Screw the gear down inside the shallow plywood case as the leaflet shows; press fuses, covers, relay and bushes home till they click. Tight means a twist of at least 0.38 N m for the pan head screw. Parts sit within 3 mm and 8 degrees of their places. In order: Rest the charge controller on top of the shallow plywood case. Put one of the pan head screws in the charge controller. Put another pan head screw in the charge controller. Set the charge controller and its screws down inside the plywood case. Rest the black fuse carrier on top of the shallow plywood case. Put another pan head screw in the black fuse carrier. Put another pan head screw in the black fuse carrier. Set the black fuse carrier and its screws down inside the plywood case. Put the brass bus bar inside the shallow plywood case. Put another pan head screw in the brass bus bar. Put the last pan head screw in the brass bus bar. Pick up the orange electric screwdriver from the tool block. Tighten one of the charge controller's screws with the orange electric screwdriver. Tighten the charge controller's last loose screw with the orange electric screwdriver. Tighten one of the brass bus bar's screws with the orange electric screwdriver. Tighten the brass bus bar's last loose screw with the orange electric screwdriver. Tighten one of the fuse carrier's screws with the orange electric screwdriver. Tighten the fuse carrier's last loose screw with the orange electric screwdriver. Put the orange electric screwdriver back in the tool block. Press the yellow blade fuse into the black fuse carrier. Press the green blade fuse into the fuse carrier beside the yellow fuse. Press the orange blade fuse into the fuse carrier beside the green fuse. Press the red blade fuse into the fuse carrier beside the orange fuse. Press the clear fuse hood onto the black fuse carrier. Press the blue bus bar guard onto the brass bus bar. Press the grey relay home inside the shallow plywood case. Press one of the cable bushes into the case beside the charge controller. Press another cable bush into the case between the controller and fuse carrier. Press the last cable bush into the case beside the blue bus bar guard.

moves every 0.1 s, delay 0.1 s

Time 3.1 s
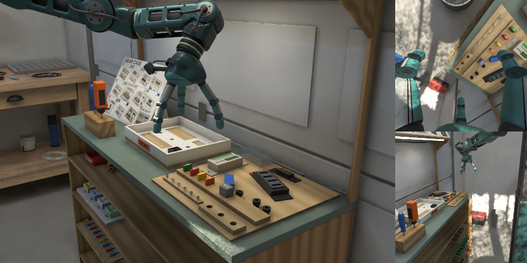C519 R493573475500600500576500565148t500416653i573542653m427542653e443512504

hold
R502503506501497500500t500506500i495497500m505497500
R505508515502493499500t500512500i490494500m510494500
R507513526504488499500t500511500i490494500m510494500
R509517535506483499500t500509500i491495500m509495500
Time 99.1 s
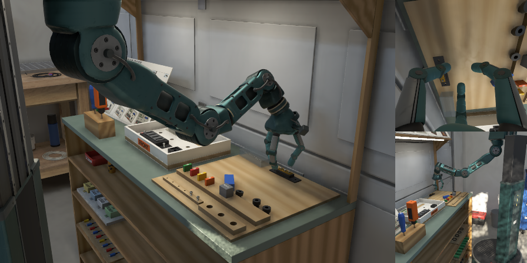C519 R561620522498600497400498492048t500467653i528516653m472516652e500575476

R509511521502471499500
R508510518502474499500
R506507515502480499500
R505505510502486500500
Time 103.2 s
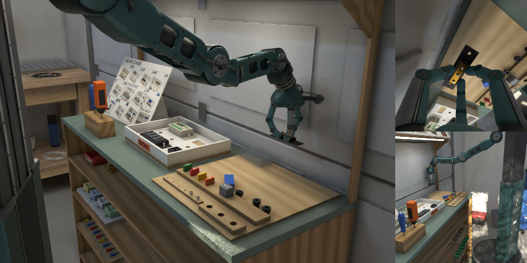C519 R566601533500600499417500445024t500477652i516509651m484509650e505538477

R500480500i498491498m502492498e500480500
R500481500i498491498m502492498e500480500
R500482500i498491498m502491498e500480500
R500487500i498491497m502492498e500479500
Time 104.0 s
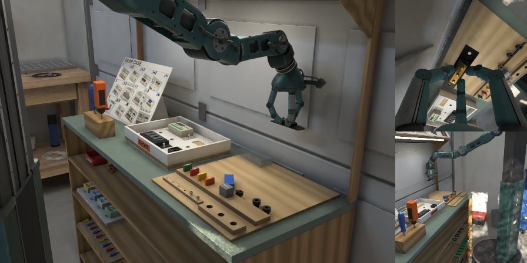C519 R566591533500600499417500445024t500477652i516509650m484509650e505526477

Ri498491498m502492498
Ri498491498m502492498
R497501494500501500500i498491498m502492498
R493503484500503500500i498491498m502492498
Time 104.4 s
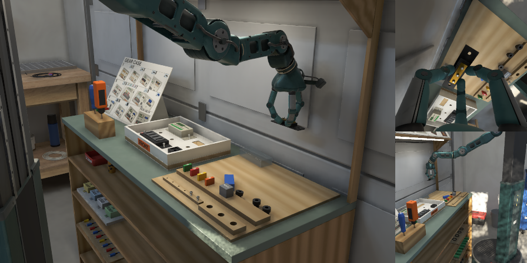C519 R566591533500600500416500445024t500477652i516509651m484509651e504528477

R487506472500504500500i498491497m502492498
R483508463501505499500i498491497m502492498
R479510457501506499500i498491497m502492498
R478511453500507500500i498491498m502492498
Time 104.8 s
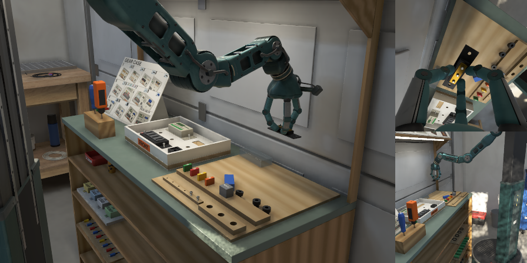C519 R559595518501600501413502451024t500477652i516509651m484509651e495546464

R478512452499507500500i498491498m502492498
R477512452499507500500i498492498m502492498
R477512452500508500500i498491498m502492498
R477512451500508500500i498491498m502492498
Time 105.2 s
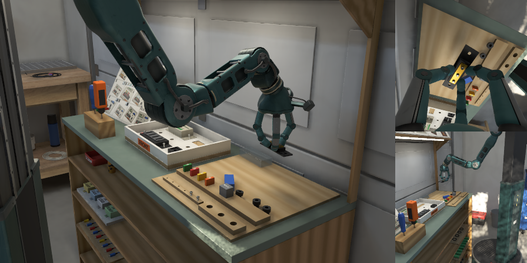C519 R549600497502600501408503461024t500477652i516509651m484509651e482560449

R478512451500507500500t500515494i498491498m502492498
R478512451499507500500i498491497m502492497
R478512452499507500500i498491497m502492498
R478512452500507500500i498491497m502492498
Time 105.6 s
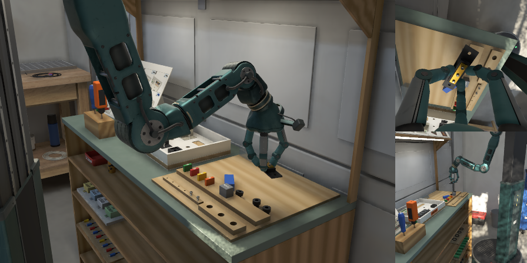C519 R540605476503600501404503472024t500477653i516509651m484509651e468567436

R477512452500507500500i498491498m502492498
R477511453499507499500i498491498m502492498
R479510456499507499500i498491498m502492498
R481510459500506500500i498491497m502492497
